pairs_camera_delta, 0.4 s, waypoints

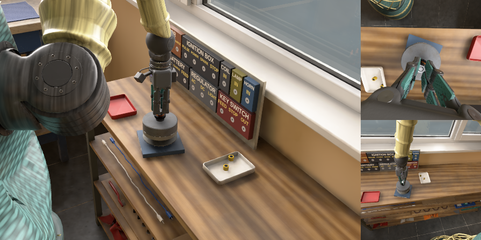R -66 -42 1426, -3 84 55, -25 -54 81, 15. Base. Camera 898, 2 -84 -55

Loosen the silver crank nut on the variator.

position x=+0 y=+0 z=+0 rotation rx=+1.5 ry=-42.8 rz=-28.2 grip=-15 | base forward=+0 left=+0 turn_left=+0.0
